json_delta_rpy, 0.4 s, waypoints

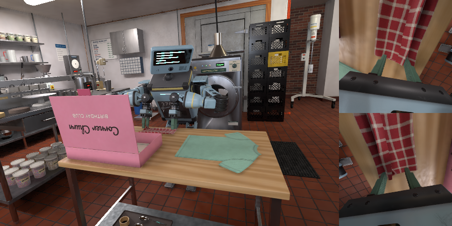R 457 -103 25, 33 -1 -94, 94 0 33, 49. L 459 119 24, 33 0 -94, -94 0 -33, 49. Base. Camera 1632 532 436, -91 -34 -24, -33 94 -7

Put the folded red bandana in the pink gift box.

{"right": {"position": {"x": -3.3, "y": 0.1, "z": -1.2}, "rotation": {"roll": 1.0, "pitch": 12.4, "yaw": 0.1}, "grip": 0.54}, "left": {"position": {"x": -3.8, "y": -0.4, "z": -0.2}, "rotation": {"roll": 0.3, "pitch": 12.0, "yaw": 0.0}, "grip": 0.54}, "base": {"forward": 0.5, "left": -0.4, "turn_left": 0.0}}
